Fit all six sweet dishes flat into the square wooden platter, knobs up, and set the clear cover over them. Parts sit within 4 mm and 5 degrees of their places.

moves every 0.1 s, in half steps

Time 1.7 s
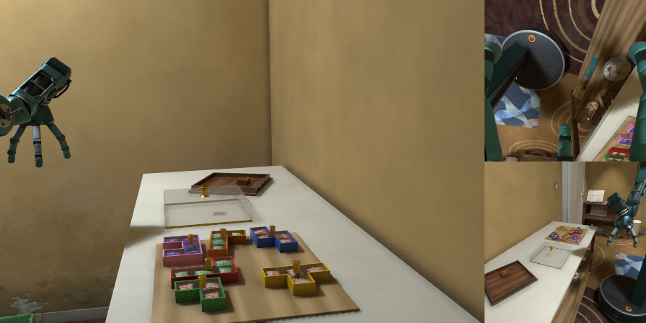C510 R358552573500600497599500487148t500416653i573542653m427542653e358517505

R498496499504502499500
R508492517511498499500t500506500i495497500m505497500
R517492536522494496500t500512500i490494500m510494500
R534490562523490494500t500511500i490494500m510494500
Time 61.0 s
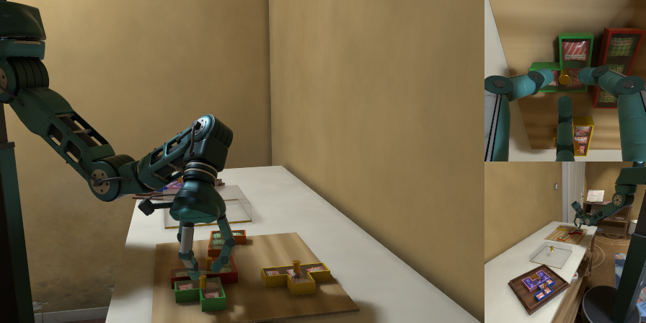C510 R481585455500600500534500594034t500475652i522513652m478513652e431551499

hold
R501508498t500502500i498499500m502499500
R501518498t500504500i496498500m503498500
R500526500t500504500i496498500
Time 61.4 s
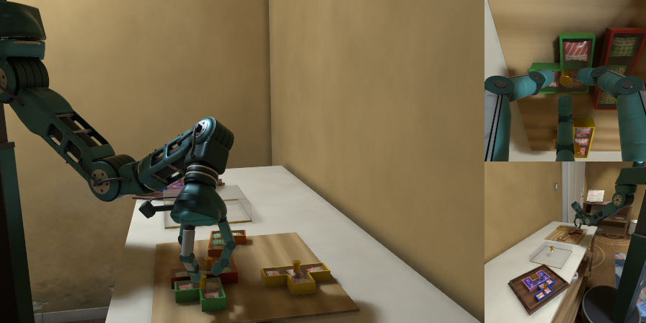C510 R481587455500600500534500594031t500477652i521512652m479512652e431552499

R500526500t500504500i496498500m504498500
R500520500t500504500i496498500m504498500
R500514500t500504500i496498500
Rt500504500i496497500m504498500
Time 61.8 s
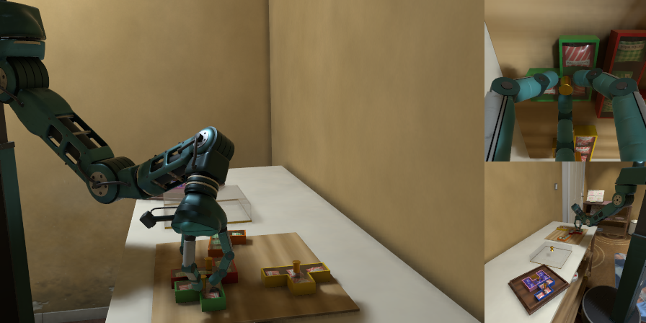C510 R481591455500600500534500594021t500482652i516509653m483510652e430553499

Rt500504500i496497500m504498500
Rt500504500i496498500m504498500
Rt500504500i496497500m504498500
Rt500505500i495497500m504498500
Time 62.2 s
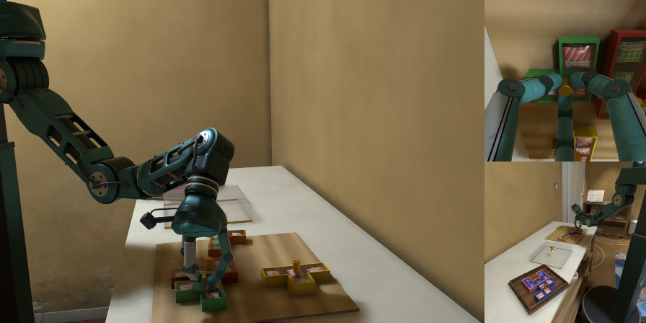C510 R481591455500600500534500594011t500486652i512507653m487507652e430553499

Rt500499500i499500500m504498500
Rt500503498i496498497m503498498
Rt500508495i490494493m509495494
Rt500513493i484491490m514492490
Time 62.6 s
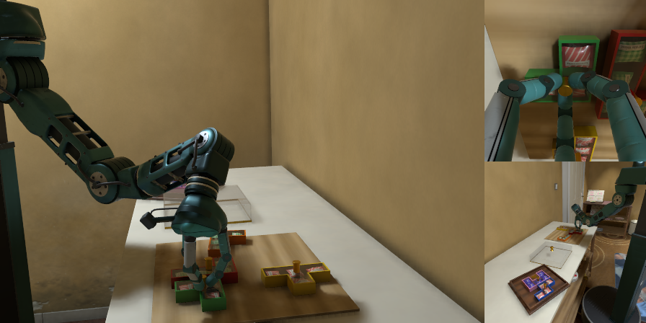C510 R481591455500600500534500594009t500487652i511506652m489506652e430553499

Rt500511495i486492492m513493492
R500496500m512493493
R500480500
R504458499499500498500
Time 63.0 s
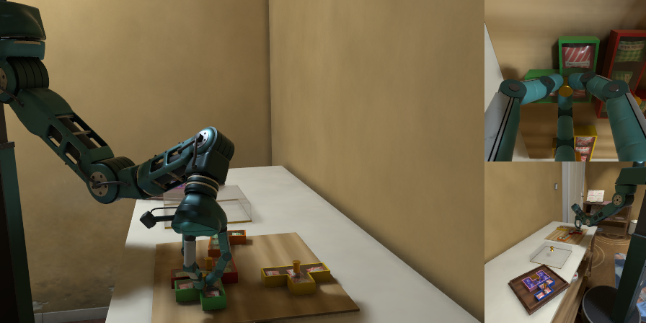C510 R481590455500600500534500594008t500488652i511506652m490506651e431553499

R527436502496506493500
R550424508493512488500
R575424528493522481500
R589436551493530475500
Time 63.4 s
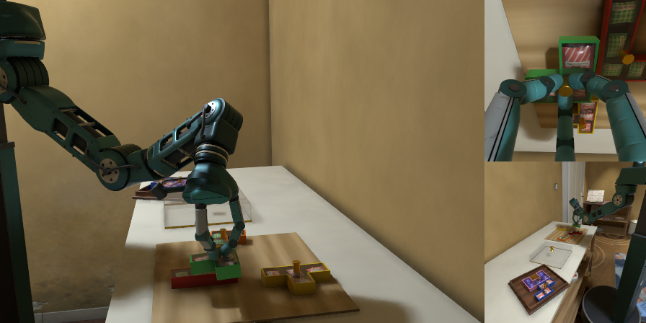C510 R490576457508600496542500591008t500488652i511506652m490506652e437544499

R598458570494532469500
R599478581497532466500
R595492590502532465500
R589496597506530464500t500512494i485491491m514492492
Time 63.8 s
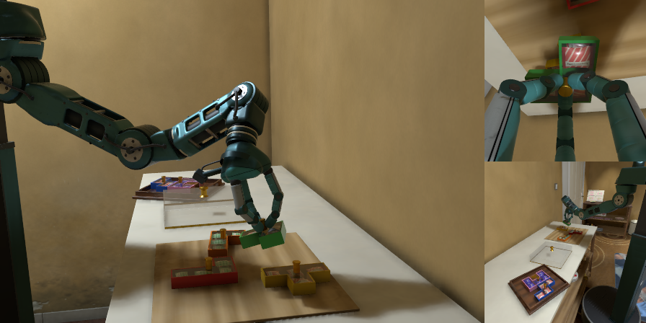C510 R512570472529595489561491579008t500488652i511506652m490506651e446536509

R578500604511528464500i484490490m514492491
R569498612514524465500i484490490
R560500617520522468500i484490490
R552500621523520471500
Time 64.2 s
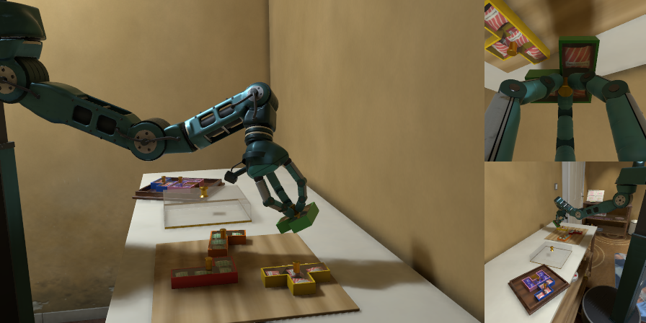C510 R528569495549586490569468565007t500488652i511506652m490506651e449534520

R543500625525520478500
R534500627526518481500
R525498628529516486500
R514500631531514488500
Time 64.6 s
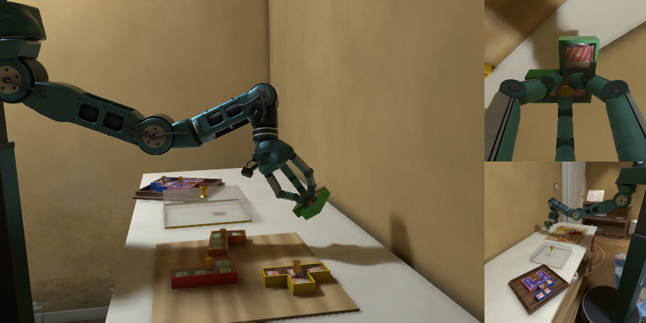C510 R536569522560580497571448548007t500488652i511506652m490506651e450532530

R508498631531514492500
R497502630531514494500i485490491
R491498631532514499500
R482500632531512501500
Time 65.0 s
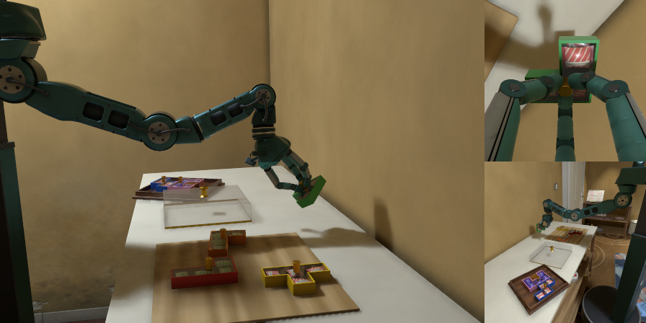C510 R537569550564576508572437527007t500488652i511506652m490506651e449531540

R475498628530512503500
R468500626532512505500
R461500626531512509500i485490490
R454500624530512513500i485490490
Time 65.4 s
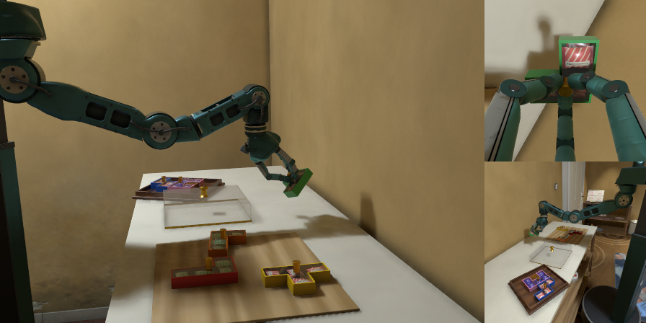C510 R531569577563576518576435506007t500488652i511506652m490506651e447532550

R446498620528514517500t500513493i485490490
R439498616525514520500i485490490
R432498611522516523500i485490491
R425498607521516527500i485490491
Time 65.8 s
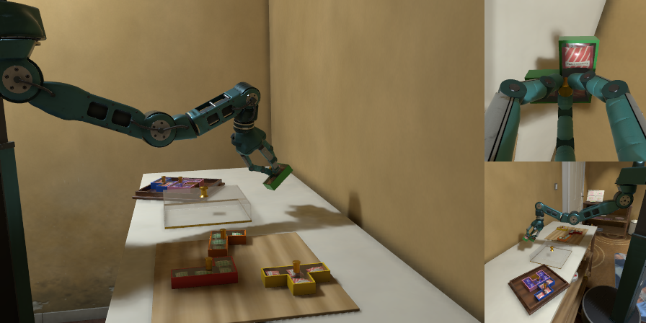C510 R518569602555580526584447486007t500488652i511506652m490506651e443532560

R418498601518518530500i485490491
R412500595514520531500i485490490
R401500588511522532500i485490490
R395500580506524535500i485490490
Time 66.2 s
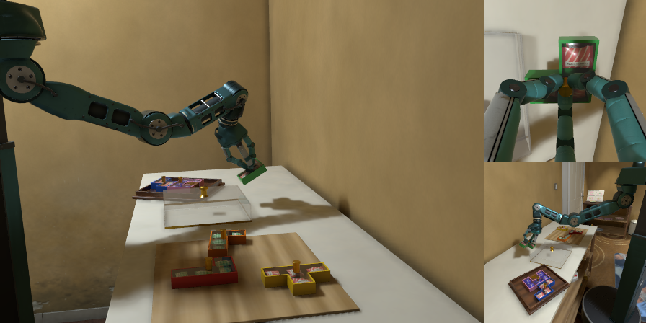C510 R500569623541587528590468469007t500488652i511506652m490506651e438533569

R388498569501528538500i485490490
R385498560497530539500i485490491
R381500553489534538500i485489491
R381502551485538537500i485489490
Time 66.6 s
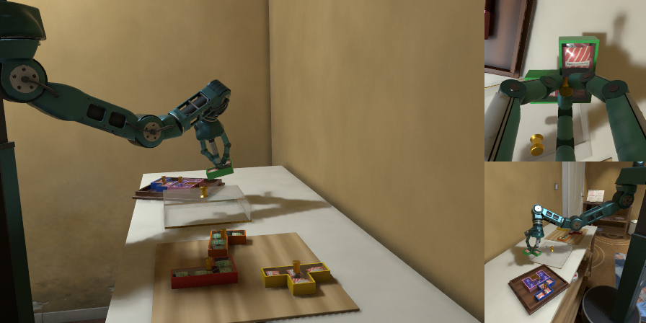C510 R476569636521596519586491450007t500488652i511506652m490506651e431535577

R389512553479540536500i485489490
R403528549476540531500i485489490
R433542530481528522500i485489490
R460552507490516512500i485489490m514491492
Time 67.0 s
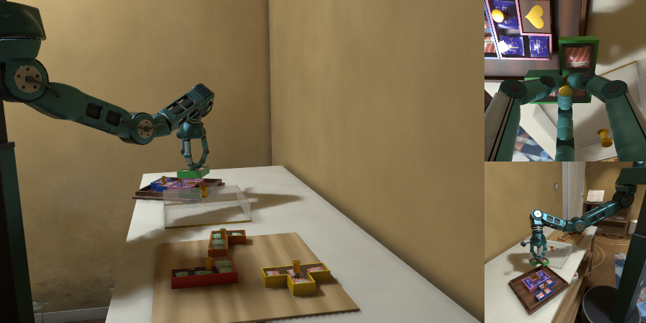C510 R455575646503600501571499430007t500488652i511506652m490506651e424535585

R483548495496506505500i485489490m514491492
R495536496i485489490m514491492
R501518498i485489490m514491491
Ri485489490m514491491
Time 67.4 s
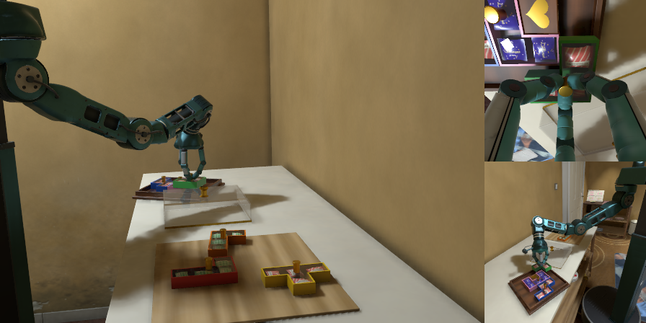C510 R453583645500600500569500428007t500488652i511506652m490506652e422538585

R502500501i485489490m514491491
Ri485489490m514491491
Ri485489490m514491491
Ri485489490m514491491
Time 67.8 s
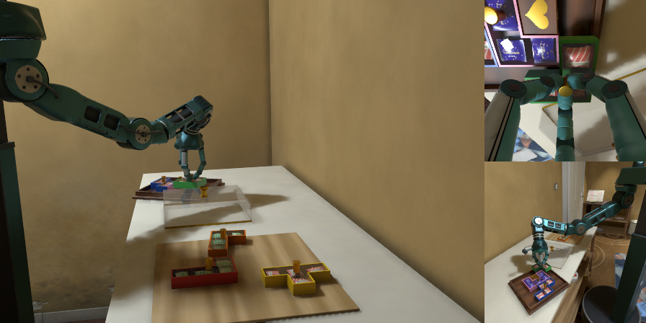C510 R453583645500600500569500428007t500488652i511506652m490506652e422538585

R499502498501502498500i485489490m514491491
R497508497503502497500i485489490m514491491
R497516497i485489490m514491491
R501518498i485489490m514491491
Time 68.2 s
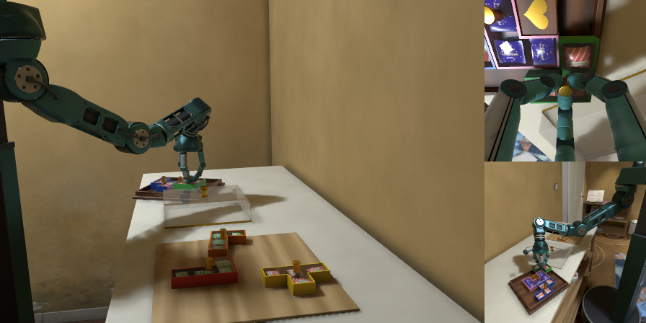C510 R453585645502600501568500427007t500488652i511506652m490506652e421541584

R501522498i485489490m514491491
R501524498i485489490m514491491
R500520500i485489490m514491491
R500514500i485489490m514491491
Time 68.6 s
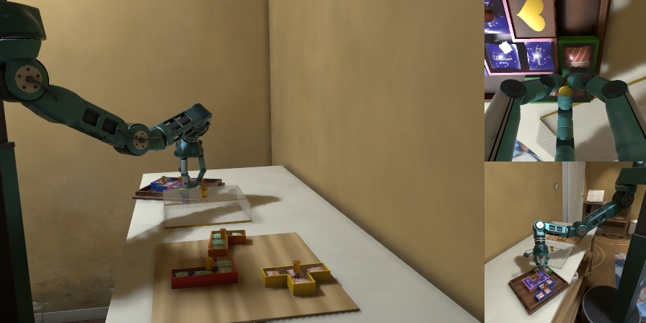C510 R453589645502600501568500427007t500488652i511506652m490506652e421542583

R500508500i485489490m514491491
Ri485489490m514491491
Ri485489490m514491491
Ri485489490m514491491
Rt500509496i489491493m511493494
Rt500503499i496497498m504498498
Rt500499500i501500500m499500500
Rt500499500m499501500
Rt500498500i501501500m499501500
Rt500498500i502501500m498501500
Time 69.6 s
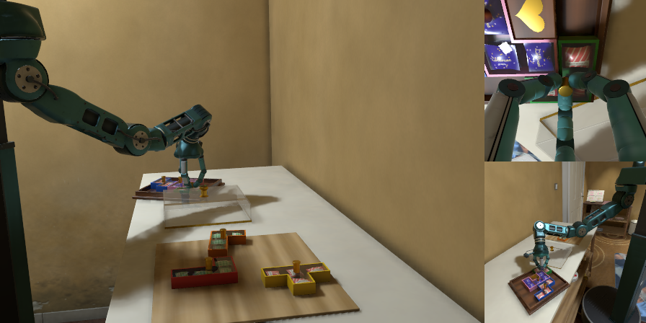C510 R453590645502600501568500427012t500486652i512507653m488507652e420542583

Rt500494500i506503500m495503500
Rt500487500i511506500m489506500
Rt500486500i509505500m491505500
Rt500488500m493504501
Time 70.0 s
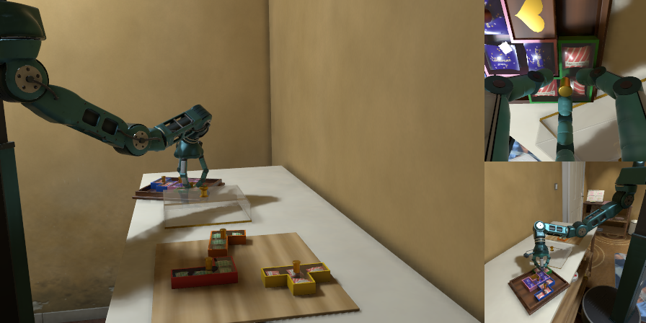C510 R453590645502600501568500427033t500473652i521512652m479512652e420542583

Rt500493500i502501500m496503501
Rt500497500m496502501
Rt500504500
hold
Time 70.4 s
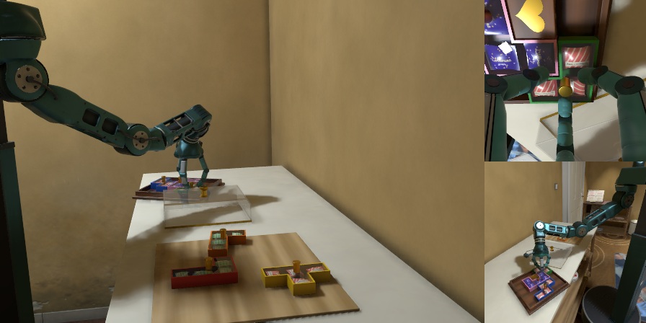C510 R453590645502600501568500427037t500471652i522513652m478513652e420542583

Rt500505501
hold
Rt500501500
hold
R501498498
R500482500m499500501
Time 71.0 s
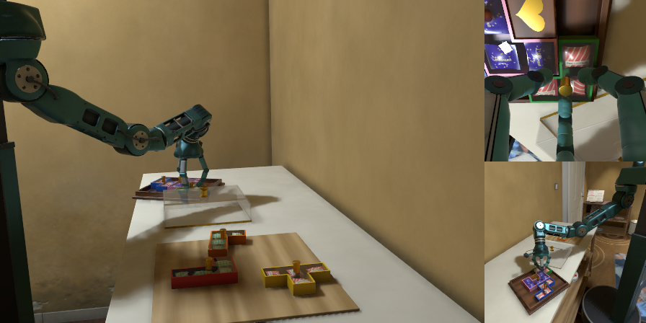C510 R453589645502600501568499427036t500474652i522513652m476514653e420542583

R501462496500502500500m501500501
R510440480500508500500m502499500
R522432454500516500500
R533444422500526500500
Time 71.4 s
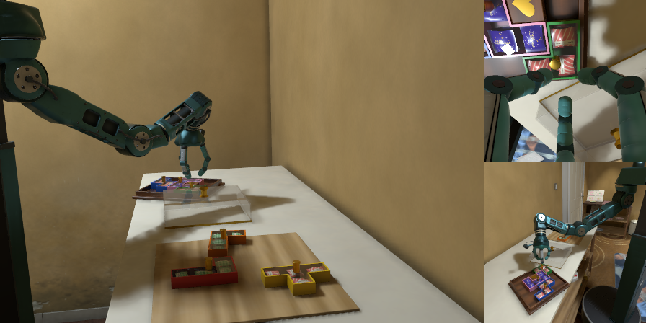C510 R456577639502600501562500422035t500474652i522513652m477513653e422542581

R543462396499536502500
R553482384499540502500
R559494384499542502500
R562500387499542502500
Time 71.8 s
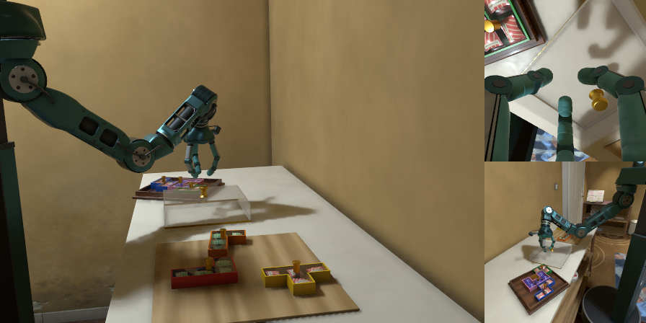C510 R466574615501600501538501407035t500474652i522513652m477513653e426551568

R564500387499542502500
R564500387498540501500
R563500385498538499500
R559500384498536499500
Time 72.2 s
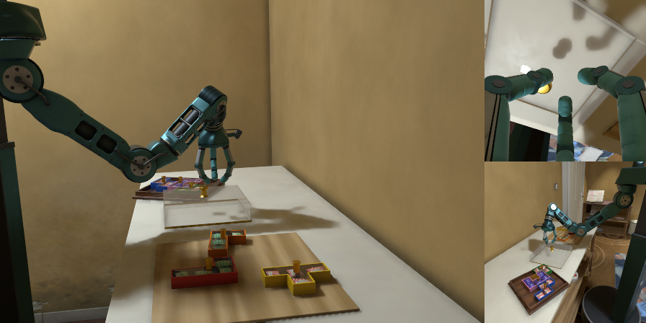C510 R479574591501600501510501400035t500474652i522513652m477513653e430554555

R555500383500536500500
R549500381500536500500
R544500377498536499500
R536500375498536499500
